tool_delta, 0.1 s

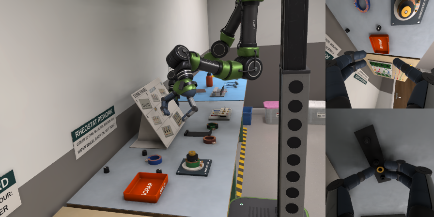R 25 565 1830, 0 100 0, 30 0 95, 19, tips 0 -19 130, 12 17 131, -12 18 130. L 15 342 1067, -41 87 -28, 83 23 -51, 56, tips 0 37 134, 12 -36 136, -12 -36 136. Base. Camera 572, -2 28 96, 100 9 0

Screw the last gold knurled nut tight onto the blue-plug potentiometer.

R500500500500500494495t500504500i500496500m500496500 L500500500500500500499t500499500i500500500m500500500
